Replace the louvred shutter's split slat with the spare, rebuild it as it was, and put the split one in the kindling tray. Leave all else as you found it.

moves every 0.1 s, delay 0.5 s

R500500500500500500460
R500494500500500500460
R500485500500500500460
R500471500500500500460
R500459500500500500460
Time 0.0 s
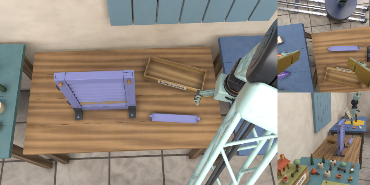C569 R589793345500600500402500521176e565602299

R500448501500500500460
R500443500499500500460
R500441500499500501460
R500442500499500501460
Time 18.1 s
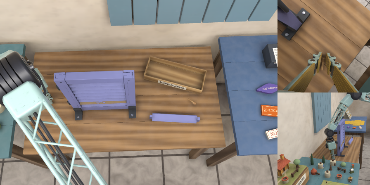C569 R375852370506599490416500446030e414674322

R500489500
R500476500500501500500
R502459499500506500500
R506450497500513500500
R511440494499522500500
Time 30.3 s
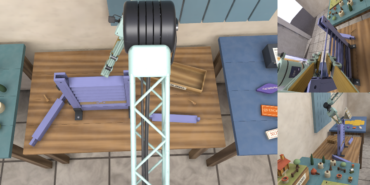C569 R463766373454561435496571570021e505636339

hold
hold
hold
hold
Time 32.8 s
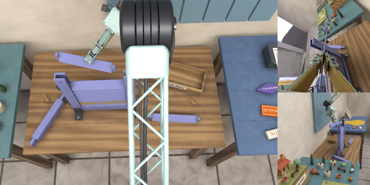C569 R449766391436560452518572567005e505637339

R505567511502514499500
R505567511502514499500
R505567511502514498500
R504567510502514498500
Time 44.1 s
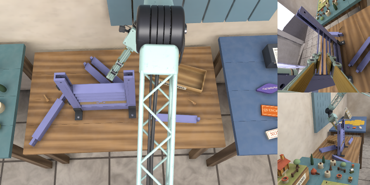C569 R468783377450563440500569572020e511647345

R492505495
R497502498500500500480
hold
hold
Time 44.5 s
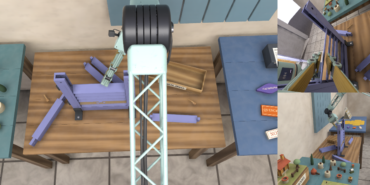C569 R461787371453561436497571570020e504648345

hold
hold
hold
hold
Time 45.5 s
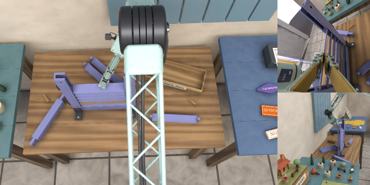C569 R460788370453561436497571570005e503648345

R500444500
R500444501
R500446501
R500450501
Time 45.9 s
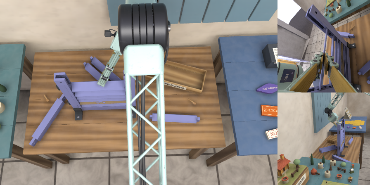C569 R460777370453562437497570571005e503638340

R500458503
R502474512498503501500
R503489523498507501500
R505506537498511502500
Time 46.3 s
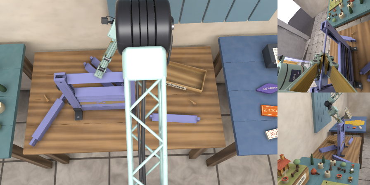C569 R460754370454563437498570571005e503624331

R507520545499515502500
R510536546500519501500
R512548542501522501500
R512557534502520501500
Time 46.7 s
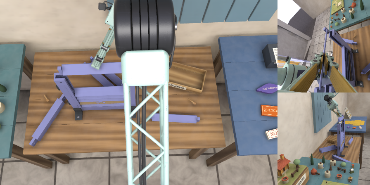C569 R460739373452563438500570571005e505621328

R513562526502517501500
R513565520502514500500
R512566517502513499500
R512566516502512498500
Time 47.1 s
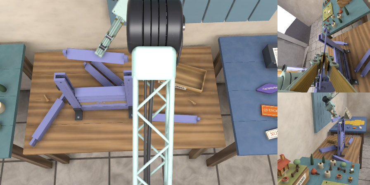C569 R463751392439561449516572568005e513633337

R512566516502511498500
R512567516502511498500
R512567516502511499500
R512567515502511499500
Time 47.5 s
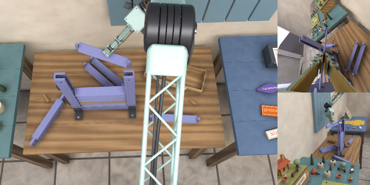C569 R468773401430559461526573564005e521648345

R512566515502511499500
R511566515502511498500
R511565515502511498500
R509558512502509499500
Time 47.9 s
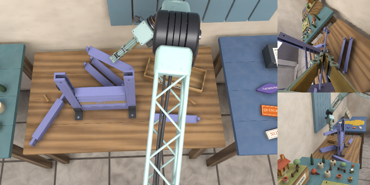C569 R473803408425560472536572559005e527665352

R507551509502507499500
R504542504
R501534501501503498500
R500523500
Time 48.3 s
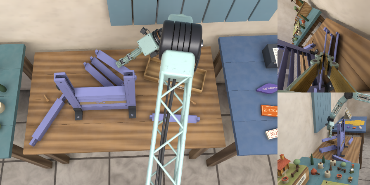C569 R478829414422560482543572554005e533685357

R500515500
R500507500
hold
hold
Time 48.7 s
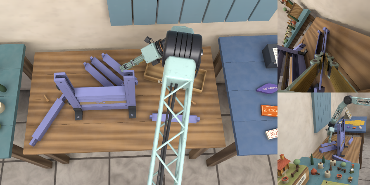C569 R479846417421560487546572552005e535700359

hold
R500500500500500500510
hold
hold
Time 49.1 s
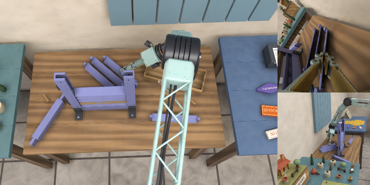C569 R479850417422561488547571552005e535702359

hold
hold
hold
R508493501
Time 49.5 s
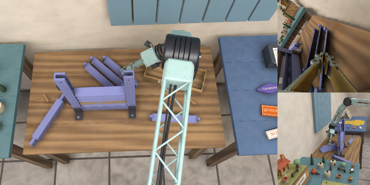C569 R479850417422561488548571552010e535702359

R517483502
R525471502500497500500
R525464498500492500504
R515458488499484500500
R501453476499478500500
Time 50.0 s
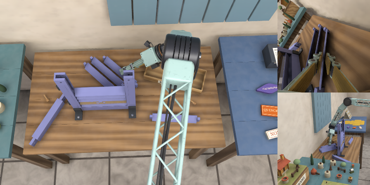C569 R480849417422561488548571552016e535701359

R486452466499478500500
R475453459499482500500
R471454456498483500500
R472453456498481501500
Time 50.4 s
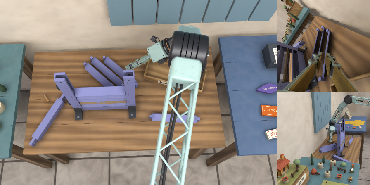C569 R489833414424562478540570559020e540693357

R475453457497477501500
R477453458497475500500
R480458463497476500500
R483465468497479500500
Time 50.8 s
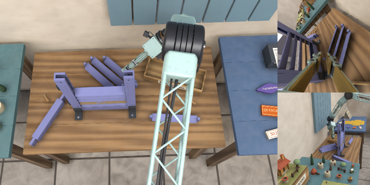C569 R481816400431563464528569567020e530674354

R483480474497485501500
R481493479497490501500
R481505483
R481510486
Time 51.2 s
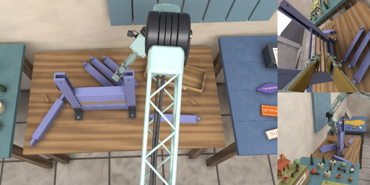C569 R472798383445563446508569572020e516658350

R483511488
R487509490
R493505495
R497501498500500500480
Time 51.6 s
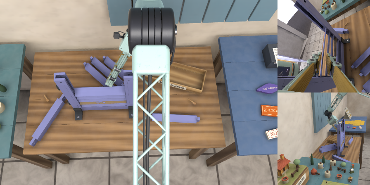C569 R464794374453562437497570571020e507654348

hold
R500500500
hold
hold
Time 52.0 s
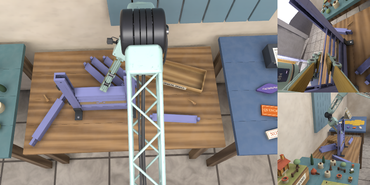C569 R460797370453561436497571570020e503655349

hold
hold
hold
R500489500
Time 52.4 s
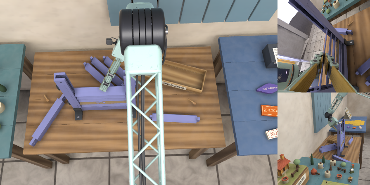C569 R460797370453561436496571570005e503655349

R500476500
R500460500501500500500
R500451500
R500445500
R500444500
R500444500
R500443500
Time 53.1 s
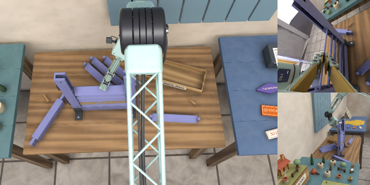C569 R460791370453561436497571571005e503648345

R500444500
R500446500
R501453499499499501500
R502462495501499501500
